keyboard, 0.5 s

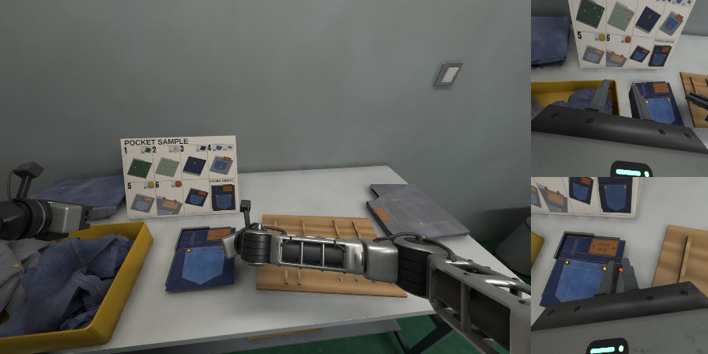R -84 479 388, -32 67 67, 90 -1 44, 12. L -393 335 348, 13 61 78, 99 0 -17, 36. Base. Camera 1361, 0 57 82, 100 0 0

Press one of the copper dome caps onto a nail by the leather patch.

R> a65 f3 w17 q12 x2
